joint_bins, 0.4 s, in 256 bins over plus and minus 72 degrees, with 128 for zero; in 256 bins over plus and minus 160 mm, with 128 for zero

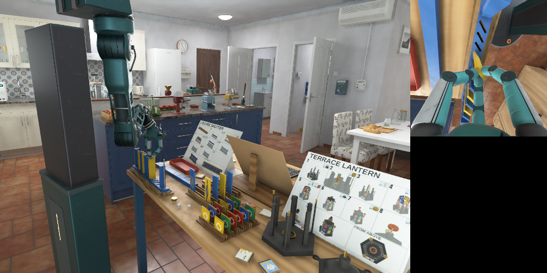R joints -43 5 106 -36 -100 -119, 353 174 160, -10 -4 -99, -86 50 7, 4, tips 0 -8 151, 13 7 154, -7 4 151. Torso joints 837. Base. Camera -419 -825 589, 75 62 -25, 64 -77 2

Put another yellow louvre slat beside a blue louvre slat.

128 128 127 128 129 129 0 128 128 128 128 128 128 128 128 128 128 128 128 128
